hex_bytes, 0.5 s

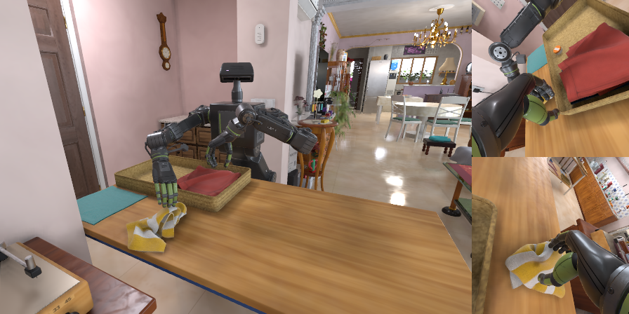R -251 405 765, -9 99 -6, 52 0 -85, 64, tips 15 7 124, 21 87 126, 4 87 125, -12 87 122, -28 89 109. L -65 307 865, -1 100 -8, 96 -1 -28, 28, tips 15 -25 124, 21 -69 125, 4 -68 126, -13 -69 122, -27 -71 109. Base. Camera 1295, 0 31 95, 100 1 0

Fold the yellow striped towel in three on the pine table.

82F8318FE7F87A36BB533800800800800800800800800800800800800800800800800800800800800800B44800800800800800800800800800800800800800800800800800800
